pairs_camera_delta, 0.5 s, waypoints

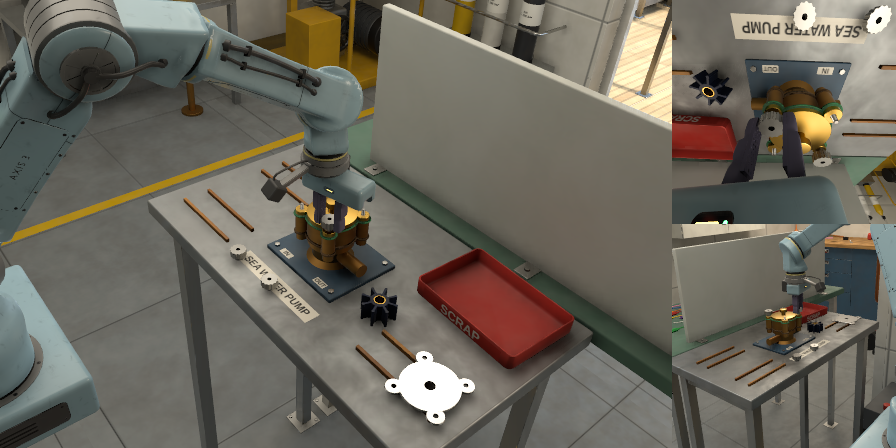R -20 -12 1010, -4 80 60, -80 -39 45, 25. Base. Camera 717, 4 -80 -60

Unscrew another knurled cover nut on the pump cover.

position x=-1 y=+7 z=-11 rotation rx=+2.5 ry=-48.6 rz=-36.7 grip=-10 | base forward=+0 left=+0 turn_left=+0.0
